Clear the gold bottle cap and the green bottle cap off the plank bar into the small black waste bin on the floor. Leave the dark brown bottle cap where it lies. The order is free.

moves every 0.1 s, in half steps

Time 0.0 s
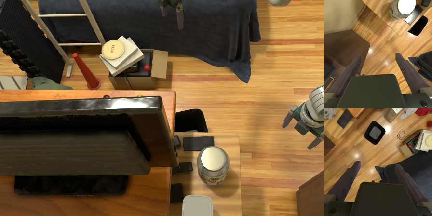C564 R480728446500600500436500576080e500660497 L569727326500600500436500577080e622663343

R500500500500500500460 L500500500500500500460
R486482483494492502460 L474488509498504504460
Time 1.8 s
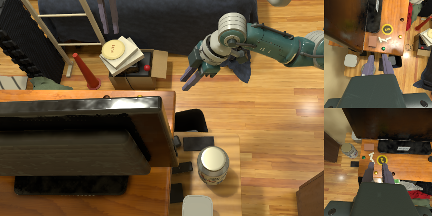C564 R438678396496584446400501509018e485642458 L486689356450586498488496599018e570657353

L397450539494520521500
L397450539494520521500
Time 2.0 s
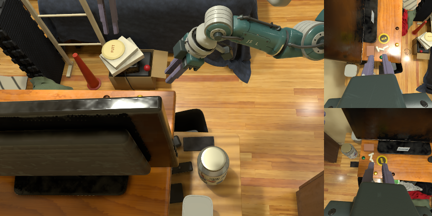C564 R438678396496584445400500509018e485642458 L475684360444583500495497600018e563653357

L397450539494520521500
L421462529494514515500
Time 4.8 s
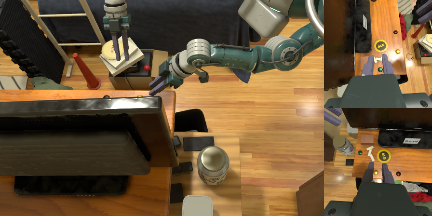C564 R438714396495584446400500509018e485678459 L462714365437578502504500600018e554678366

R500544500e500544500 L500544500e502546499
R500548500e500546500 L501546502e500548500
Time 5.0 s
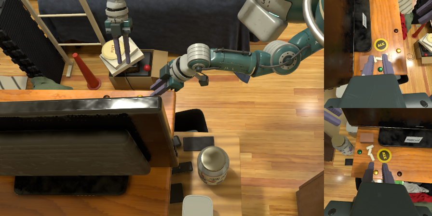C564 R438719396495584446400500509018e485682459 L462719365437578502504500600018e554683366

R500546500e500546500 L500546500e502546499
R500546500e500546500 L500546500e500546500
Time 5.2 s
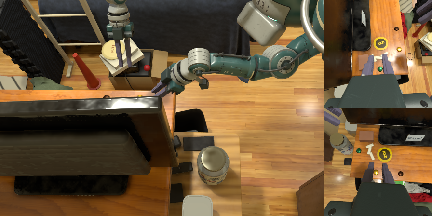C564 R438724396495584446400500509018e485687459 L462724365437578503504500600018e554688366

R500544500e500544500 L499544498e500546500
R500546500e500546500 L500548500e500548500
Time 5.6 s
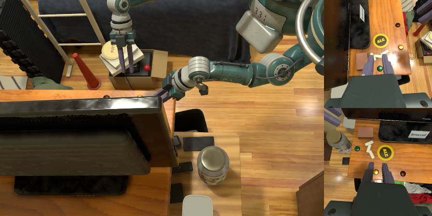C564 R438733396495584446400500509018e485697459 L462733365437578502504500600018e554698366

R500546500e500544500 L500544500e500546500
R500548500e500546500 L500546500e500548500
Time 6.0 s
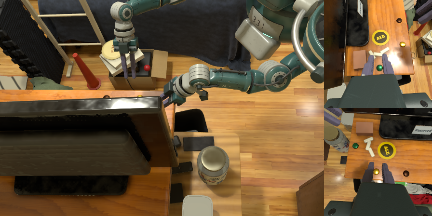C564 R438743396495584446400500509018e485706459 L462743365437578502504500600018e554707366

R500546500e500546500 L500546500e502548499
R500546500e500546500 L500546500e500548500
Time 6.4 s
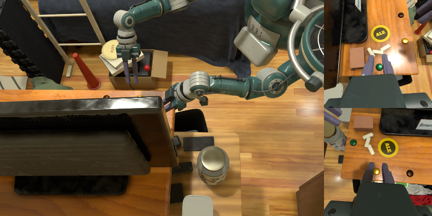C564 R438753396495584446400500509018e485716459 L462753365437578502504500600018e554717366

R500548500e500548500 L500548500e502548499
R500546500e502546499 L500544500e500546500
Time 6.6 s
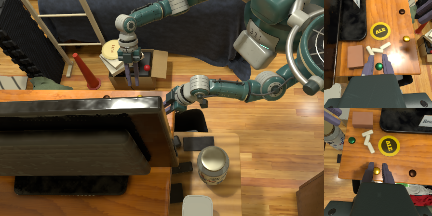C564 R438758396495584446400500509018e485721459 L462757365437578502504500600018e554722366

R500544500e502544499 L500544500e500544500
R500540500e500540500 L500540500e500542500
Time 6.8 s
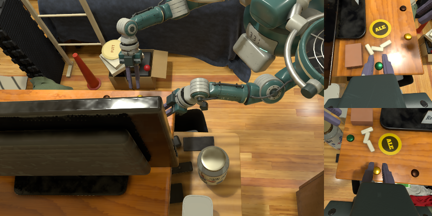C564 R438761396495584445400500509018e485726459 L462761365437578502504500600018e554726366

R500542500e500542500 L500544500e500544500
R500544500e500544500 L500544500e500544500
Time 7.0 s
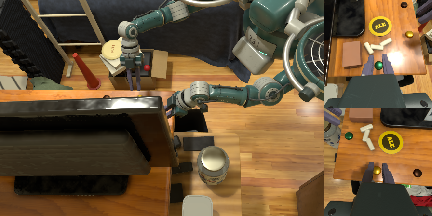C564 R438766396495584446400500509018e485730459 L462766365437578502504500600018e554731366

R500542500e500544500 L500542500e500542500
R500538500e499542498 L500538500e499542498
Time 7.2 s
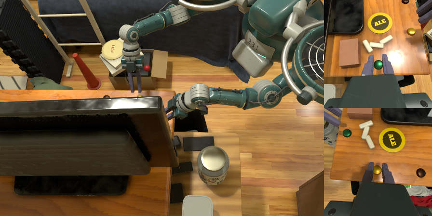C564 R438771396495584446400500509018e485735459 L462771365437578502504500600018e554735366

R500532500e499538498 L500532500e499538498
R500526500e499528498 L500524500e499530498
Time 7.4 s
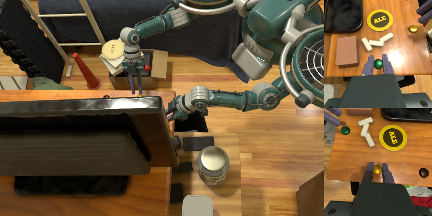C564 R438774396495584445400500509018e485739459 L462774365437578502504500600018e554739366

R500518500e500518500 L500518500
R500510500e500510500 L498510501
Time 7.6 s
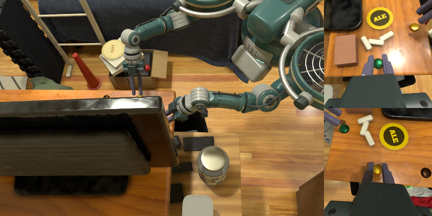C564 R438776396495584445400500509018e485741459 L462776365437578502504500600018e554741366

R500506500 L500506500
hold
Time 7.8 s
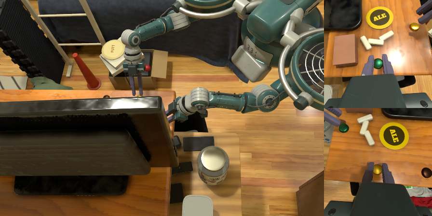C564 R438777396495584445400500509018e485741459 L462777365437578502504500600018e554742366

hold
hold
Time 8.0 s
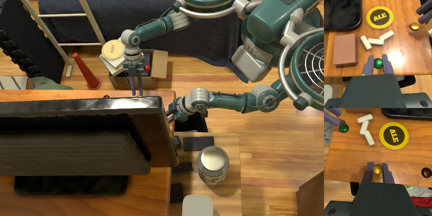C564 R438777396495584445400500509018e485741459 L462777365437578502504500600018e554742366

R499510493 L492510499
R500520484 L483520498
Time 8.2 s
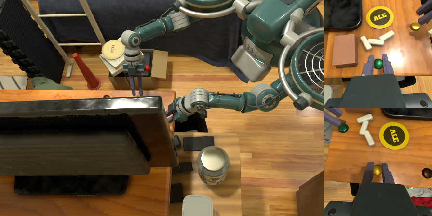C564 R438778395496584445400500509018e485741458 L461778365437578502504500600018e554742366

R499524480501500502500 L480524498
R497524481 L480522498
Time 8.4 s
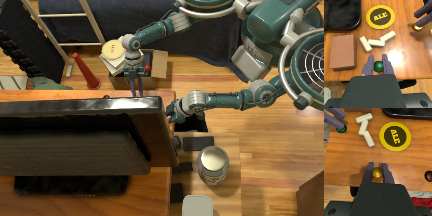C564 R438780393495584446400500509018e485742456 L459780365437578503504500600018e552740369

R497524481 L480522498
R497524484 L489524499e485460544
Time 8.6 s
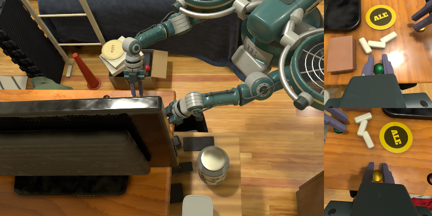C564 R437783391495584446400500509018e486742454 L457783365437578503504500600018e550735374

R498522491 L500526500
R500518503 L503518497e508522491
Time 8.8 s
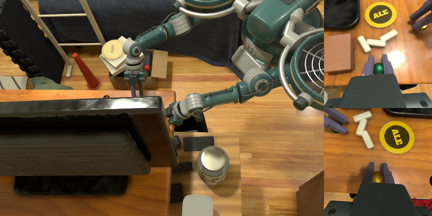C564 R437785390495584446400500509018e486742453 L457785365437578503504500600018e549733377

R501508517 L509506495e519550461
R502502527 L520502496e531564446
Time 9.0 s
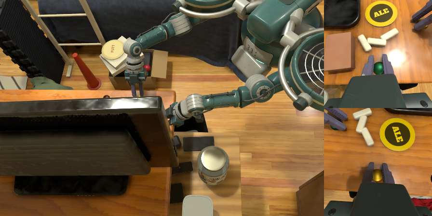C564 R437786392495584446400499509018e486744455 L458785364437578502504500600018e550738373

R503500532 L526504500e531552453
R504500533 L527504501500500500500e526540466
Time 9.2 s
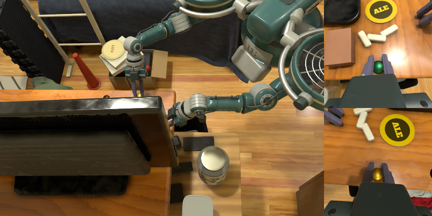C564 R438786396495584446400499509018e486745458 L461786364437578502504500600018e553744368

R504500533 L527502501
R503500526 L526500500
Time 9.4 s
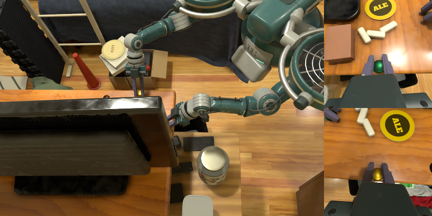C564 R438785399495584446400499509018e486746462 L464786365437578502503500600018e556747365

R503502516 L517500499
R501496507499500498500 L507496499
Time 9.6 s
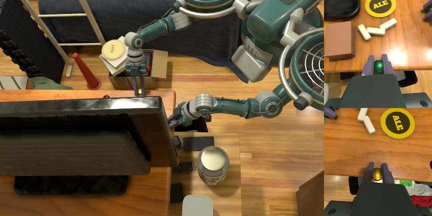C564 R438786400495584446400500509018e486747464 L465785364437578502503500600018e558749363

R499486498493500498500 L498486501501502502500
R499480506486502499526 L506482501504502505526
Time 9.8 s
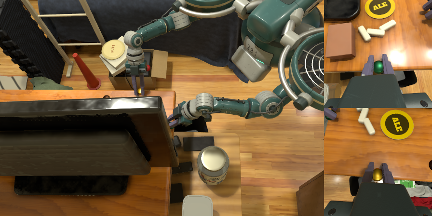C564 R438784400495582443400501509018e486747464 L465784365436577503504500600018e558749363

R503488539480504498500 L539488497504502505500
R507498562481516490500 L561498496513492503500
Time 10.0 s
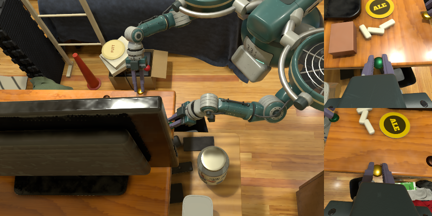C564 R438783405495578438401502512018e486749469 L470783364435576504504498600018e561752360

R506502545485546463500 L546504499538462499500
R501500514489572439500 L514502499561430496500
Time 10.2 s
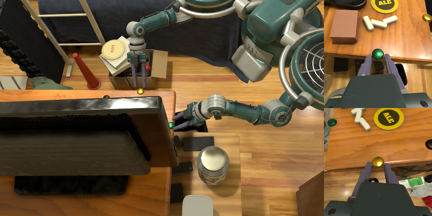C564 R439783409494576435406519530033e488751476 L474783364434575506487482598034e565756358

R498498501491586427500 L500500500575414493500
R500500500493588423500 L500500500577412493500
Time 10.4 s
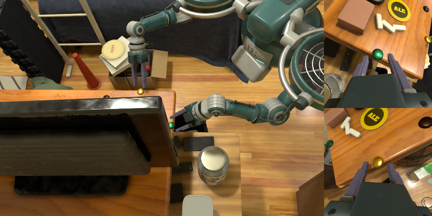C564 R439783409494575435428542555044e488752476 L474783364435575505458458581044e565758360

R502500499493586423500 L500502500577412493500
R499504496494580430500 L497504500570418494500
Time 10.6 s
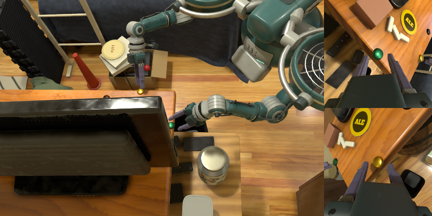C564 R439783409495575434461559571044e488752475 L474783364435575506437441550044e564760363

R498512488496560449500 L488514502553440495500
R499522483498542463472 L481522503536458496472
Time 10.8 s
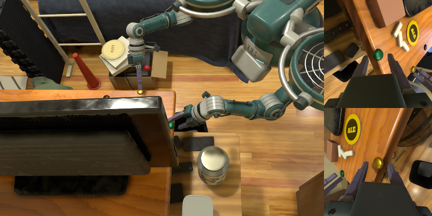C564 R439784407495576435486564575044e488753474 L473785364435576506428436526044e563761366

R499522480497532471500 L481520503527468498500
R499516486498528478500 L486514501522474498500
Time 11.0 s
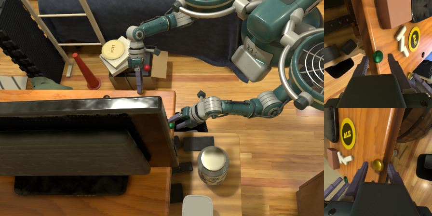C564 R439787405495575434501566575041e488753472 L471787364435576506425435512044e562761368

R499510493500516487500 L493510501512486498500
L497502500503494500500
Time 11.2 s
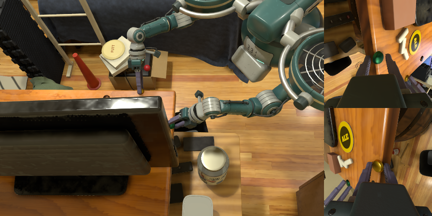C564 R438788405495576435507565576024e489754471 L470788364435576506425435507030e561761369

hold
R500500497498500501490 L499498498500500500488
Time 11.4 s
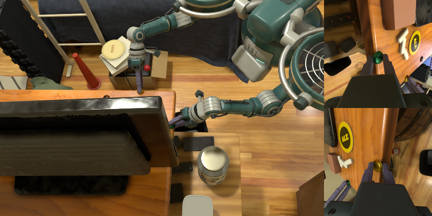C564 R438787406495576435507565575020e489754472 L471787364435576505425435506021e561761369

R501502494500500500490
R501504494500498500491 L494502499501500502490
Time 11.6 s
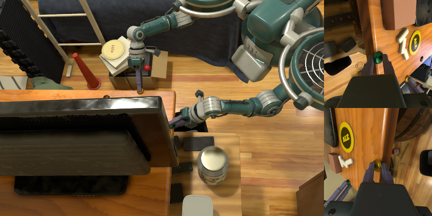C564 R438786406494575435507566575016e489754472 L471787364435576506424435506020e561761369

R502504493500498500492 L497498500500500503490
R501500494500498500492 L497496500498500501490
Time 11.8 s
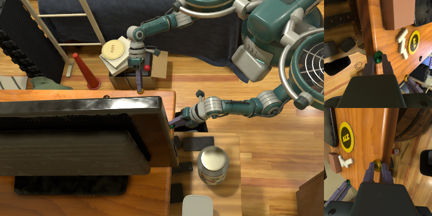C564 R438786406494575434507566575015e489754472 L471787364434575505425434506016e561761369

R501496494503500500492 L496496501499500498492
R501494494503500500493 L496490501500500500492
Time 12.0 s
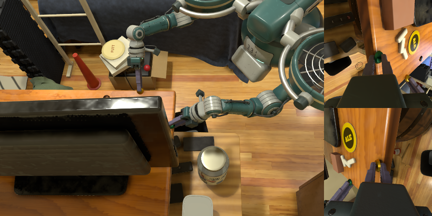C564 R438784405494575434507567574009e488753472 L471786364435576505424435507014e561761369

R502498499503500500495 L494488499501500502493
R503500503 L498496501502500499489
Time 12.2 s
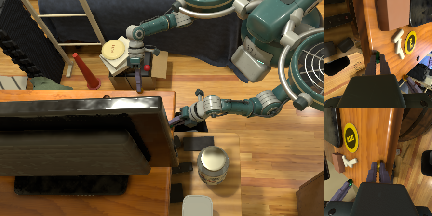C564 R438784405494575434507567574006e488753472 L470784364434575506426433506006e561760369

L504502502
R504504505
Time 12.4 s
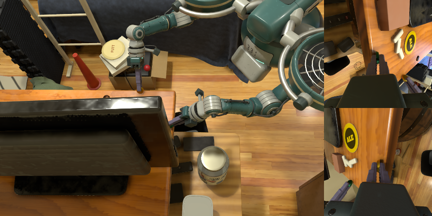C564 R438784405494575434507566574006e488753472 L470784364434575506425434506005e561760369

hold
R503504503502498499490 L503504500499502498500
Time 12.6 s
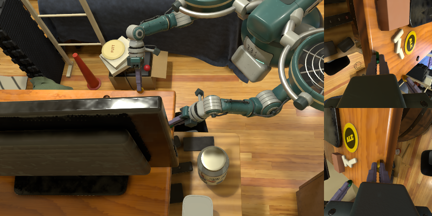C564 R438784405494575434507566575005e488753472 L470784364434575506425434506005e561760369

hold
hold
